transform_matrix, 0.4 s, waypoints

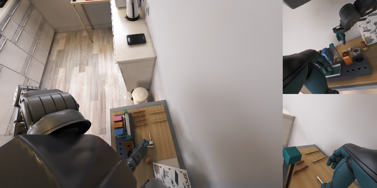R 154 -3 171, 27 15 -95, 96 -5 26, 46, tips 15 16 124, 24 77 126, 6 78 125, -10 40 67. L -149 163 244, 19 -9 -98, -97 11 -20, 52, tips 15 -13 125, 23 -81 126, 7 -80 125, -10 -40 66. Base. Camera 197 45 888, 25 30 -92, 77 -64 0
right matrix: 0.011 0.963 0.269 0.154 0.988 -0.053 0.148 -0.003 0.157 0.264 -0.952 0.171; gripper: 0.046; thumb: 0.015 0.016 0.124; index: 0.024 0.077 0.126; middle: 0.006 0.078 0.125; ring: -0.010 0.040 0.067
left matrix: -0.126 -0.974 0.189 -0.149 -0.990 0.111 -0.089 0.163 0.066 -0.198 -0.978 0.244; gripper: 0.052; thumb: 0.015 -0.013 0.125; index: 0.023 -0.081 0.126; middle: 0.007 -0.080 0.125; ring: -0.010 -0.040 0.066
base: 0.000 0.000 0.000

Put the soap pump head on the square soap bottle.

right matrix: 0.373 0.898 0.235 0.191 0.824 -0.437 0.361 -0.065 0.427 0.059 -0.902 0.093; index: 0.024 0.078 0.125; middle: 0.006 0.077 0.125
left matrix: -0.126 -0.974 0.189 -0.150 -0.990 0.111 -0.088 0.163 0.065 -0.198 -0.978 0.243
